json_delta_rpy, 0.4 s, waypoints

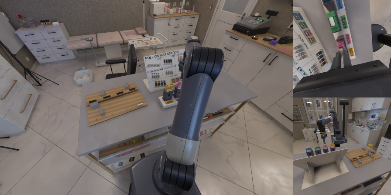R 522 -307 1093, 1 0 -100, -100 -2 -1, 11. Base. Head -18 48. Camera 16 127 1575, 64 -21 -74, -32 -95 0

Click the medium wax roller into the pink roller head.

{"arm": {"position": {"x": 0.9, "y": 0.7, "z": -5.4}, "grip": 0.00}}
